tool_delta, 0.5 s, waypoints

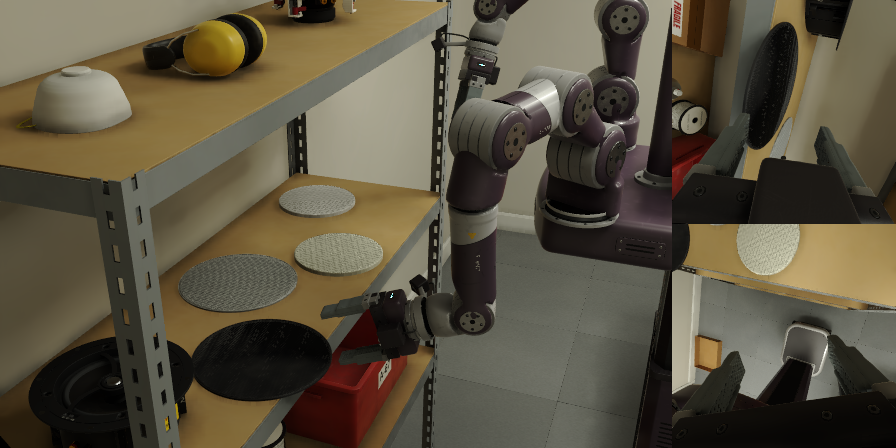R 254 468 1548, -26 94 -24, -1 24 97, 94. L -9 680 1059, -92 33 21, -32 -94 8, 77. Camera 741, -1 42 91, 100 2 0

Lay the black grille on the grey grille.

R501500501500500500500 L498440503465499499477
